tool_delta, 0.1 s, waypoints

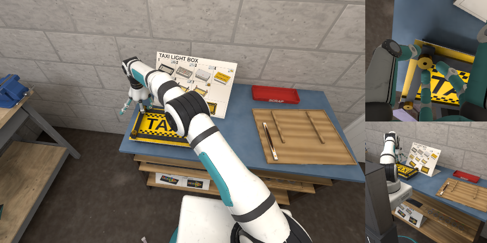R -207 708 628, 0 100 0, 71 0 -70, 37, tips 0 -27 147, 113 -37 129, 15 20 146, -16 22 147, -110 -36 132. Base. Head 8 53. Camera 796, 0 80 60, 100 0 0

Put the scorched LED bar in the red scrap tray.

R500507490500500501499t500500500i500500500m500500500r501499500l497499497 B500500500 E500500
